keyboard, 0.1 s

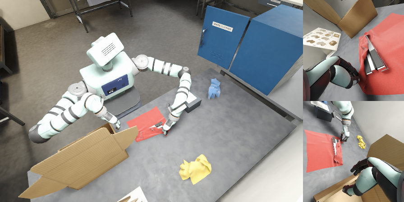R -270 742 414, -15 99 8, 86 17 -47, 40, tips 12 13 105, 18 65 106, 3 65 105. L 31 903 438, -1 100 -1, 64 1 77, 0, tips 13 -34 103, 18 -46 104, 3 -46 105. Base. Camera 925, -6 79 61, 100 7 0

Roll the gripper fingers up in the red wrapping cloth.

L> r3 w2 e1
